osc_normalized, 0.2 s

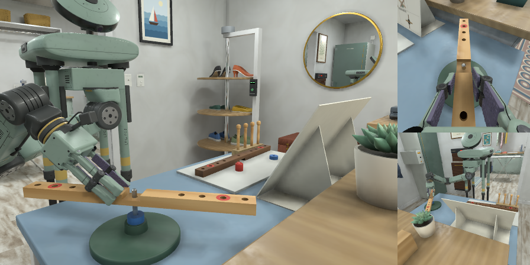R 765 -190 111, 58 48 -66, 64 -77 0, 35. Base. Camera 1254 -393 315, -74 64 -19, 65 76 0

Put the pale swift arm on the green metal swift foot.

[0.001, 0.000, -0.102, 0.000, 0.000, 0.000, 1.00, 0.000, 0.000, 0.000]
